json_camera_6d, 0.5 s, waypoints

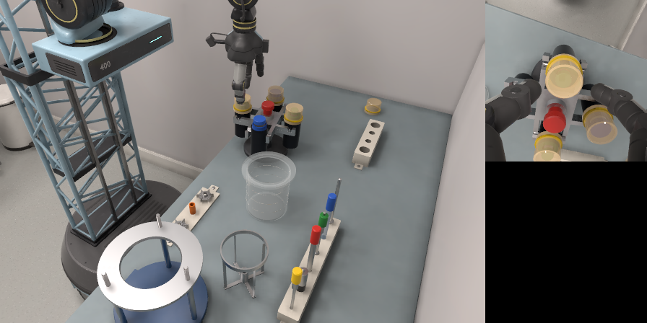R 3 -209 1088, -1 74 67, 21 -65 73, 57, tips 0 -41 175, 30 111 168, 0 40 178, -30 105 171. Base. Camera 746, 0 -76 -65
{"arm": {"position": [0.003, -0.209, 1.088], "rotation": [-0.977, -0.149, 0.150, 0.211, -0.651, 0.729], "gripper": 0.057, "thumb": [0.000, -0.041, 0.175], "index": [0.030, 0.111, 0.168], "middle": [0.000, 0.040, 0.178], "ring": [-0.030, 0.105, 0.171]}, "base": [0.000, 0.000, 0.000]}

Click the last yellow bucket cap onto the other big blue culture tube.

{"arm": {"position": [0.106, -0.258, 1.101], "rotation": [-0.854, -0.349, 0.386, 0.521, -0.568, 0.638], "gripper": 0.062, "thumb": [0.000, -0.044, 0.176], "index": [0.030, 0.124, 0.158], "middle": [0.000, 0.042, 0.178], "ring": [-0.030, 0.123, 0.158]}, "base": [0.000, 0.000, 0.000]}
